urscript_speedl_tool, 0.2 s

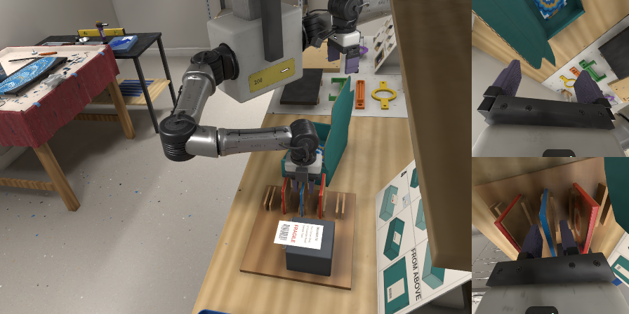R 103 747 801, 0 100 0, 96 0 -27, 33. L 267 518 1095, 0 100 0, -29 0 96, 94. Base. Camera 1688, -8 61 79, 99 12 0

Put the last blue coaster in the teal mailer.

speedl(in_tool([0.000, -0.001, 0.003, 0.00, 0.00, 0.00]), a=5) # right
rq_move(255) # right
speedl(in_tool([0.000, 0.000, 0.000, 0.00, 0.00, 0.00]), a=5) # left
rq_move(0) # left
set_base([0.000, 0.000, 0.00])
